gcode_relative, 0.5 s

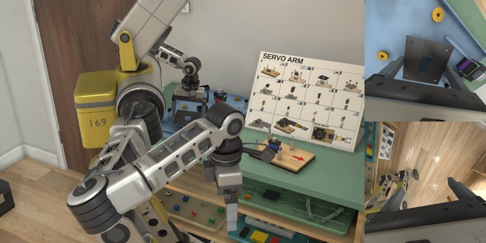R 220 -409 249, 0 0 -100, 0 -100 0, 110. L 210 428 49, -11 3 -99, -97 23 12, 103. Base. Camera 90 -1194 876, 5 88 -46, 99 -9 -6

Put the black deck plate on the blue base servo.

T2 G91 G1 X65.3 Y-64.0 Z51.5 A-0.7 B-1.6 C14.0 S90.9
